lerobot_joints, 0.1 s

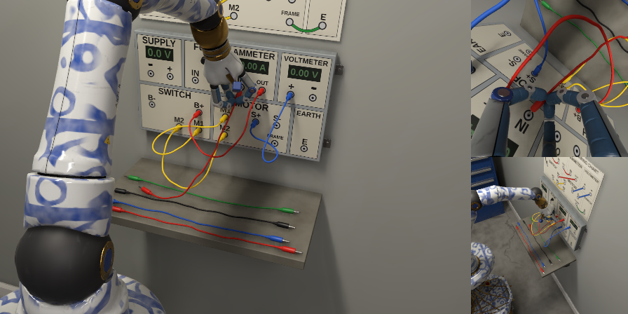R joints -13 27 -16 82 -3 47 -97, 665 -23 1069, 41 -16 -90, -10 97 -22, 2, tips 0 -13 133, 1 2 132, -11 6 131. Torso joints 519. Base. Camera -290 -312 1456, 85 25 -47, 30 -95 5
{"j1.pos": -13.0, "j2.pos": 27.2, "j3.pos": -15.9, "j4.pos": 82.3, "j5.pos": -2.8, "j6.pos": 46.6, "j7.pos": -96.6, "grip.pos": 1, "thumb_x.pos": 0.0, "thumb_y.pos": -13.2, "thumb_z.pos": 133.0, "index_x.pos": 0.9, "index_y.pos": 1.7, "index_z.pos": 132.4, "middle_x.pos": -10.6, "middle_y.pos": 5.7, "middle_z.pos": 131.5, "t1.pos": 519.4, "forward.pos": 0.0, "left.pos": 0.0, "turn_left.pos": 0.0}

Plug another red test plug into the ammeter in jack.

{"j1.pos": -12.5, "j2.pos": 27.8, "j3.pos": -15.5, "j4.pos": 81.5, "j5.pos": -2.6, "j6.pos": 46.8, "j7.pos": -97.3, "grip.pos": 0, "thumb_x.pos": 0.0, "thumb_y.pos": -9.7, "thumb_z.pos": 130.8, "index_x.pos": -3.1, "index_y.pos": -1.5, "index_z.pos": 129.2, "middle_x.pos": -7.8, "middle_y.pos": 4.4, "middle_z.pos": 130.0, "t1.pos": 519.4, "forward.pos": 0.0, "left.pos": 0.0, "turn_left.pos": 0.0}
